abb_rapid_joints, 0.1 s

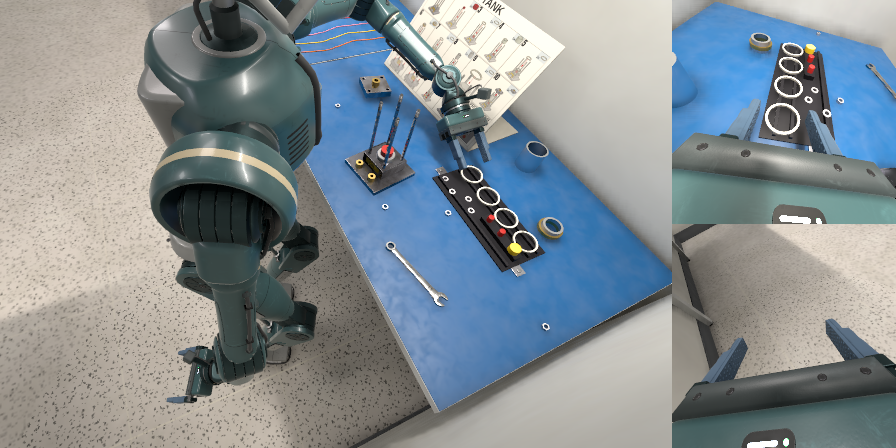R joints 1 24 -114 35 -79 43 -167, -183 -311 478, -82 -1 -57, -1 100 0, 110. L joints 78 54 -98 94 -40 23 -68, 547 126 947, 38 -80 -47, -90 -43 -1, 64. Torso joints 407. Base. Camera 165 -491 1568, 6 55 -84, 100 2 9
T_ROB_R: MoveAbsJ [0.8,23.7,-113.7,35.1,-78.6,43.1,-166.6], vmax, fine, tool0;
T_ROB_R: g_MoveTo 110.0;
T_ROB_L: MoveAbsJ [77.5,54.1,-98.0,94.4,-39.9,22.9,-68.4], vmax, fine, tool0;
T_ROB_L: g_MoveTo 63.5;
Set_torso [407.2];
Set_base [0.0,0.0,0.0];

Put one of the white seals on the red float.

T_ROB_L: MoveAbsJ [77.2,53.7,-98.0,94.2,-40.0,22.5,-68.6], vmax, fine, tool0;
